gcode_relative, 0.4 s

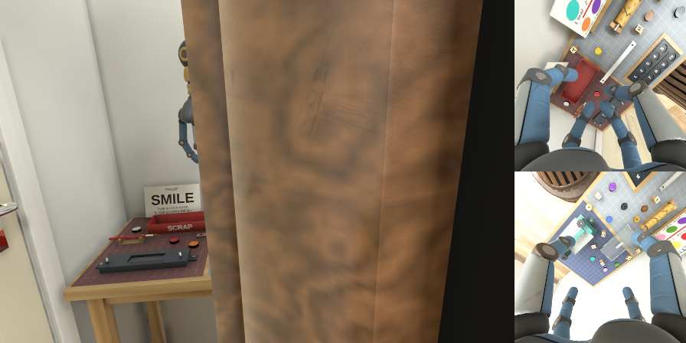R 581 75 327, 1 4 -100, 90 43 3, 143, tips 0 -76 187, 87 0 184, 0 87 184, -87 0 184. L 456 557 244, 6 2 -100, 25 -97 0, 33, tips 0 25 179, 68 0 179, 0 -27 179, -10 0 168. Camera -249 126 402, 90 35 -25, 35 -94 -6

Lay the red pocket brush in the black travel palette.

T1 G91 G1 X0.0 Y0.0 Z0.0 A0.0 B0.0 C0.0 S93.7
T1 M100 (thumb) 0.0 26.7 -2.9
T1 M100 (index) -15.3 0.0 1.0
T1 M100 (middle) 0.0 -15.8 1.0
T1 M100 (ring) 15.8 0.0 1.0
T2 G91 G1 X0.0 Y0.0 Z0.0 A0.0 B0.0 C0.0 S32.2
T2 M100 (ring) 11.0 0.0 -9.6
